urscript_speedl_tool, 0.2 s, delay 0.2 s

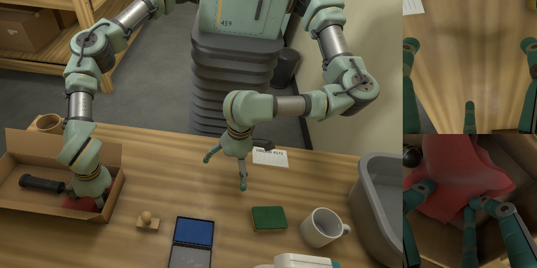R -263 656 304, -10 99 1, 99 10 1, 37, tips 0 -62 146, 7 3 146, -8 5 146. L 132 598 398, 5 100 -1, 30 -3 -95, 142, tips 0 82 146, 71 -41 147, -71 -41 147. Camera 676, 5 75 65, 100 -6 0

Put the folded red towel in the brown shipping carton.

speedl(in_tool([0.000, -0.019, -0.064, -0.05, -0.01, 0.22]), a=5) # right
rq_move(184) # right
set_thumb([0.000, 0.000, 0.000]) # right
set_index([0.000, 0.000, 0.000]) # right
set_middle([0.000, 0.000, 0.000]) # right
speedl(in_tool([-0.002, 0.000, 0.000, 0.00, 0.00, 0.00]), a=5) # left
rq_move(0) # left
set_thumb([0.000, 0.000, 0.000]) # left
set_index([0.000, 0.000, 0.000]) # left
set_middle([0.000, 0.000, 0.000]) # left
